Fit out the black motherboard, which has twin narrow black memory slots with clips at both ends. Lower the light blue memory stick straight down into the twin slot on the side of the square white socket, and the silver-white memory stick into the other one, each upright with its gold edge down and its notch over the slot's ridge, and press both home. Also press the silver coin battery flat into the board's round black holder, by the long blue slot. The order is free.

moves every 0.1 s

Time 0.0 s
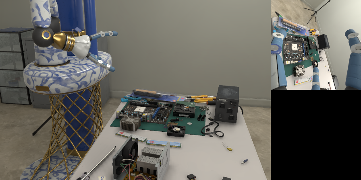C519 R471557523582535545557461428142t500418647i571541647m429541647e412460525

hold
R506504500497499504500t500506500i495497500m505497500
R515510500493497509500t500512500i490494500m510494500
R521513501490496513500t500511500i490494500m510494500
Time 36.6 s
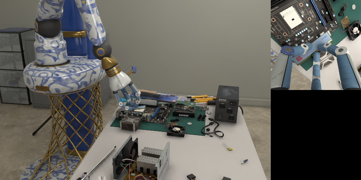C519 R494607512544590501520491403016t500482646i512507644m487509645e439474517

R501510501504501513500
R501510499504501511500
R501508500502500507500
R500504500501500503500t500501500i501501501m499499500
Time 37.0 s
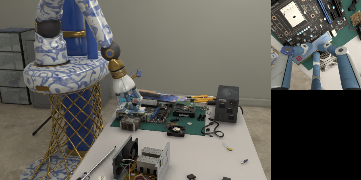C519 R494611512530595505520499402016t500482646i512507644m487509645e439479512

R500501500t500499500i504503502m496500501
Rt500497501i506504503m495501502
R501500501500500501500m495502502
R501500500501500506500m495502501
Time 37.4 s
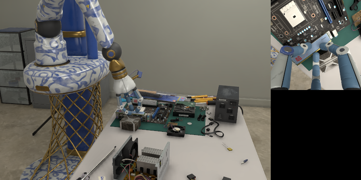C519 R494612512529596505520499402021t500480646i516509646m485509646e439480511

R502501499503500510500m495502501
R503501499504500512500e499515486
R503499499504500512500t500498500i503501500
R501500500502500508500t500495500i506503500m497502500
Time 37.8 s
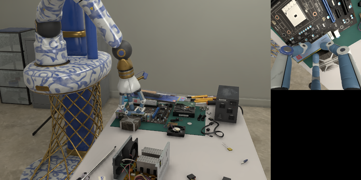C519 R495612512512599510520507402028t500478647i518510647m480511647e439484507

R499501501
R497500501i506503501m498501500
R497500500i506503501
hold
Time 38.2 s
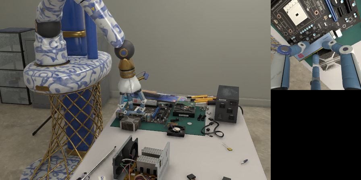C519 R494612512510599510520508402036t500474647i523513646m478513647e440485507

hold
hold
Ri501501501
hold
R499500501i500500501
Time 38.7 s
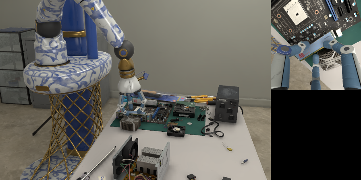C519 R494612512510599510520508402037t500474647i525514646m478513647e439485507

R499501502
R499500502i499500501
R499497502i499499500
R499494501i498499500
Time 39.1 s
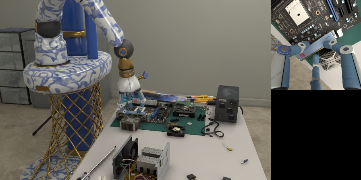C519 R494611513510599510520508402037t500474647i524514647m478513647e439484507

R500491500
R500492501497502501500t500495500i503502500m495503500
R500495503491506502500t500492500i507503500m492505500
R500497504486509503500m493504500
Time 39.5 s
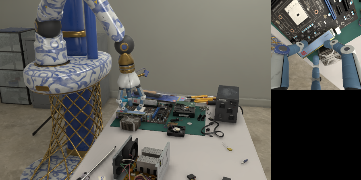C519 R493608513508600501514500401047t500468647i527516647m473516647e442479513

R501497505484509503500
R501498505484509503500
R500498504484509503500
R500497504483509503500
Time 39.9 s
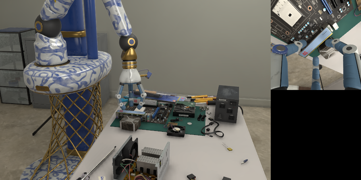C519 R493608514503598481502481402053t500466647i530517647m470517647e455474535

R501497504483510502500
R501498505484510502500
R500498504484509503500
R500498504483509503500
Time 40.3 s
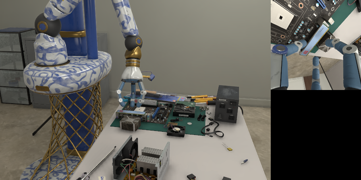C519 R493606515494590456488456411053t500466647i530517647m470517647e465476555

R501498504483509503500e516515530
R500499505484510503500e515517525
R500500504484510503500e515519522
R500499503488507502500e512515514
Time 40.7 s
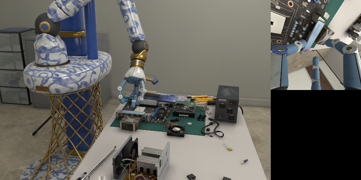C519 R493606516482577438479436426053t500466647i530517647m470517647e471483566

R500499502494503501500
hold
hold
hold
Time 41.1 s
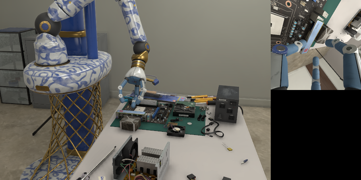C519 R493605516481575436478433429053t500466647i530517647m470517647e473485568

R493508498500497501500
R488515496500494501500e504507500
R491516496
R495513497
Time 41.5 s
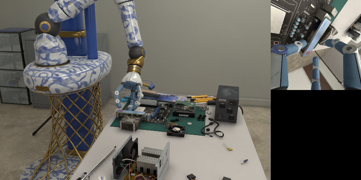C519 R490611515484574435483433428053t500466647i530517647m470517647e474487568

R497509496
R499505495t500502500i497499500m503499500
R500503492t500505499i494497498m505497499
R502502491t500503500i497499500m502499500
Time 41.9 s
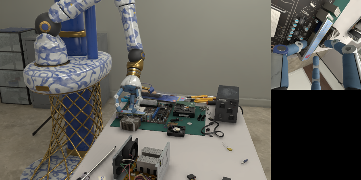C519 R489613512484574435483433428046t500469646i527515646m473516646e476490567

R505501494499500500500t500501500i498499500m501499500
R507500498498500500500t500504499i494497499m505497499
R506499502498500501500t500502500i498499500m502499500
R504499503498500501500t500505500i495498500m504498500
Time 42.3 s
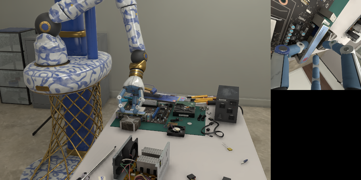C519 R492613512483573433483431429040t500472646i523514646m476514646e477492567

R501499504497500500500i497498500m503498500e502503504
R501499505496500500500t500504500i496498500m504498500e502504503
R501499505495500501500t500505500i496497500m504498500e503505502
R501499504495500501500t500505500i496498500m504498500e503506501
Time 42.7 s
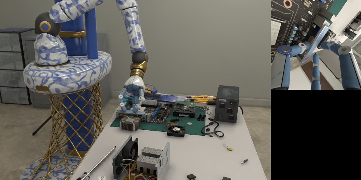C519 R492613513482569430484427433032t500476646i520512646m479512646e478493568

R501500503496499501500t500505500i496498500m504498500e502504500
R500501503t500505500i496498500m504498500
R500501503498500501500t500505500i496497500m504498500
R500501503498500501500t500505500i496497500m504497500
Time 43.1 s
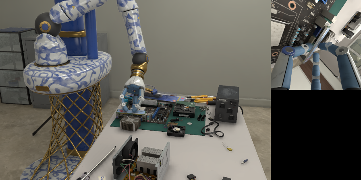C519 R493613514482565427485424436021t500482647i515509647m484510646e479495569

R500500501t500505500i496497500m504497500
R500498500t500505500i496498500m504497500
Rt500505500i495498500m504498500
Rt500501500i495497500m504498500
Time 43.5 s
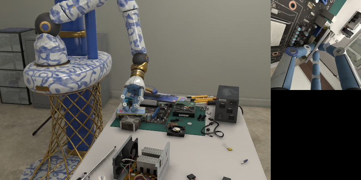C519 R493613515482565426486424437010t500487647i511507647m488507647e479495569

Ri495497500m505497500
Ri494496499
R500499500t500500499i494496499m505497499
R501494501m505496499
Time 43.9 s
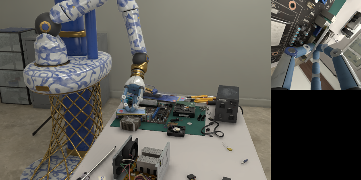C519 R493613515482565426486424437006t500485647i507505648m491505647e479495569

R501489503503501499500t500505498i496497497m504497498
R503488508508502499500t500510496i490494493m509494494
R506489513512502499500t500515493i485491488m515492489
R508490516516502499500t500515493i483490488m516491489
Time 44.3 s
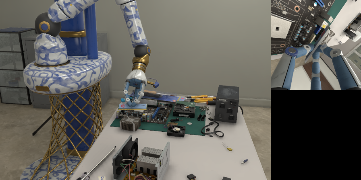C519 R495608519481574436483433428002t500487647i505504646m494504646e475488565

R508491517518503498500t500514493
R508492517518503498500i484490489
R509492518519503499500
R509494518519503499500
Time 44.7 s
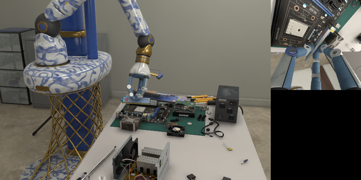C519 R499605528481589459478455413001t500488647i505504646m494504646e468480555

R509496517519503498500
R509499517519502498500
R509501517519502498500
R509503518519503498500
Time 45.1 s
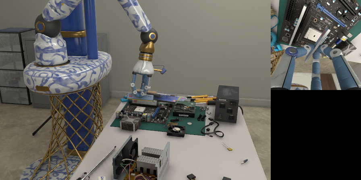C519 R503605536484597485474481405001t500488647i505504646m494504646e464479543

R508503518519503498500e494509466
R508503517519503498500
R508503516518503498500
R506502511512502499500
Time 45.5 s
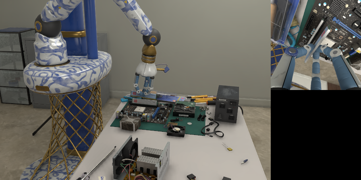C519 R506606544486598510470506405001t500488647i505504646m494504646e462483531

hold
hold
hold
R501504499502500505500
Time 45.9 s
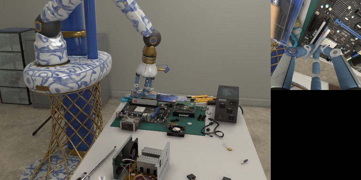C519 R507606545485598513470508405001t500488647i505504646m494504646e462484529

R502509499503500510500
R503511498504499512500
R502509499503499511500
R501506499502500507500
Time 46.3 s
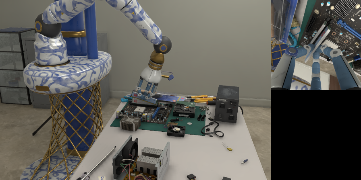C519 R507610544469594517469508405001t500488647i505504646m494504646e468494527

hold
hold
hold
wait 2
R501500500
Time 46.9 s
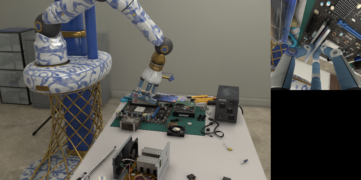C519 R507611544469593518469508405001t500488647i505504646m494504646e469496527

R501501501499500500500
R501502501
R501502500
hold
